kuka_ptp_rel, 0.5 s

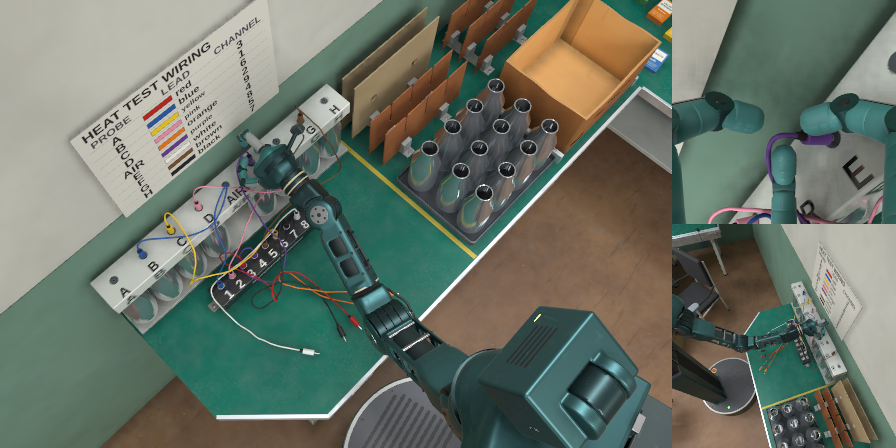R joints 26 33 78 61 -16 123, 737 -254 279, 87 -18 -45, -44 9 -89, 28, tips 0 -24 137, 19 11 136, -19 11 137. Torso joints 649. Base. Camera 204 224 1505, 21 -33 -92, -84 -55 1

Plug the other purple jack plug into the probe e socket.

PTP_REL {A1 -0.08, A2 0.37, A3 -0.73, A4 1.04, A5 0.23, A6 -1.10}
GRIP(21.5)
SET_index({index_x -3.3, index_y -2.2, index_z 1.0})
SET_middle({middle_x 3.9, middle_y -2.1, middle_z 0.0})
